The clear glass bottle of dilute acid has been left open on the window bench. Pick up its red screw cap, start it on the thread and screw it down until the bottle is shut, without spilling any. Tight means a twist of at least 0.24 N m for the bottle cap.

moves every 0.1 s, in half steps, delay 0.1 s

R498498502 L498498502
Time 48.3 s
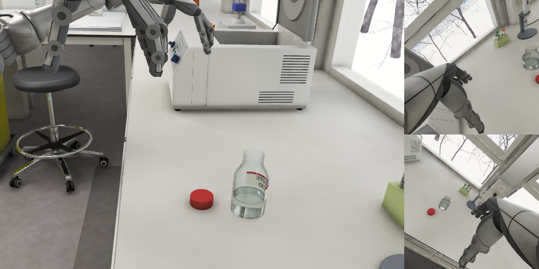C526 R476532363500600500599500513104t509490633i525612635m507613635r489613631e392508301 L495554477500600500401500487103t509510633i525388635m506387635r489387631e440529551

hold
R496498501r500489501
R496498501r499455493
Ri501500500r499436468
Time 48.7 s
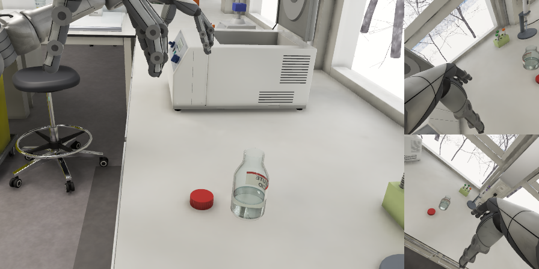C526 R476532363500600500599500513104t509490633i525612635m507613635r489607632e392508301 L495554477500600500401500487103t509510633i525388635m506387635r489387631e440529551

Rr500445443
Rr501474448
Rr501495471
hold
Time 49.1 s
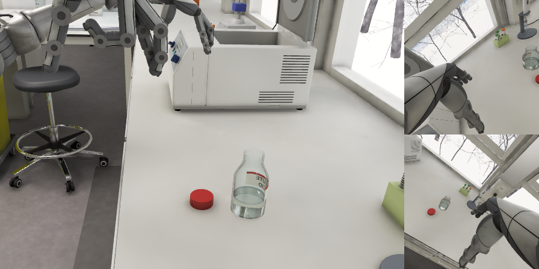C526 R476532363500600500599500513104t509490633i526612635m507613635r488543576e392508301 L495554477500600500401500487103t509510633i525388635m506387635r489387631e440529551

Rt500502501i500499500
R496508499505500497500t501506501i500496501m500496500r500500499 L498502500496498499500t501496501i500504501m500504500r500504500
R497522495509500491500t501509501i500493501m500493500 L500508498492498497500t501495501i500505501m500505500r500505500
R497540492518502487500t502510500i500490500m500490500 L503516494489496494500i500505500m500505500r500505500
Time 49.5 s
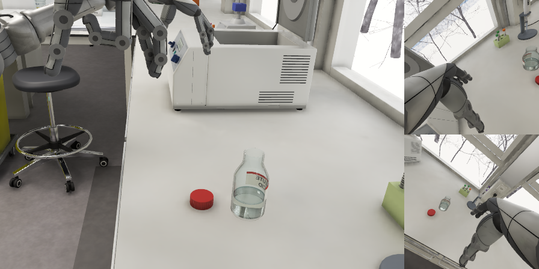C526 R476534363502600503599498513101t509493634i526610636m507611635r489543572e392509300 L495554477500600498401500486102t509508634i525390636m506389635r489389631e440529551

R499556490523508483500t501507500i500489500m500489500 L505522491485494494500t500496501i500501500m500501500
R501566492524514485500i500491499m500489500 L506526489481494495500t500488501i500505501m500503500
R504566499524518487500t500502499i500496500m500495500e569648468 L508526489481494495500t500499500i500501500m500501500
R506564503524524491500t500503500i500496500m500495500e541614484 L507528493481494493500t499495500i500505500m500503500
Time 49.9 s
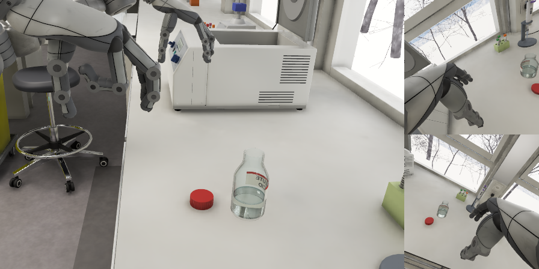C526 R478546361514597519599485504079t511502634i526596635m506597635r489543571e404539286 L497559473504599486402502482088t510499635i525395636m506393635r489392631e439534554

R503564507523526493500t501504500i500497500m500496500e521590493 L503526494479494493500t499507498i500497499m500499500
R504568513523526495500i500497500 L501524494479492493500
R510572516520528499500t500503500 L503526490481492493500t499505499m500499500
R517572523520530503500t501503500 L507526491481494493500i500499500
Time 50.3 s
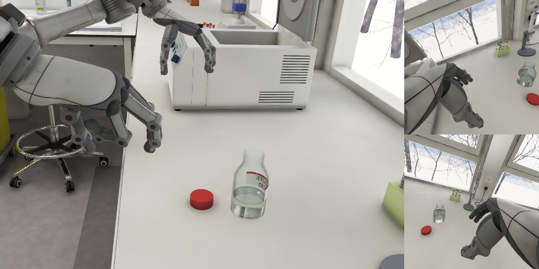C526 R480561364524591533596481481071t511506634i526593635m506593635r489543571e411562283 L499565471510595472403503476094t510504634i525394636m506393635r489392631e439541558

R521572533518530505500t500505500i500497500m500497500r500500499 L507526491481494493500
R522566544513528508500t500500499i500499500m501500500r501500500e535460511 L505526493481494493500
R522554546511526510500t500501500m501500500e571474529 L503524492483494493500
R524548546506528511500i500501500m500501500e605514540 L505522495484494496500
